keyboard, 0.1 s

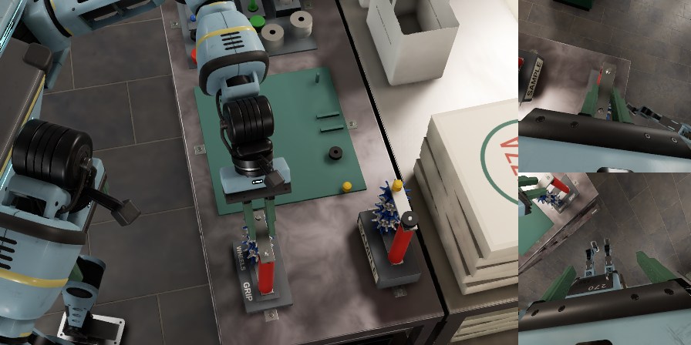R -232 931 461, 0 100 0, -21 0 -98, 110. L 9 1165 588, 11 85 -52, -98 -1 -21, 23. Base. Camera 1334, 0 86 52, 100 0 0

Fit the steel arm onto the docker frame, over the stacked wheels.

L> x23
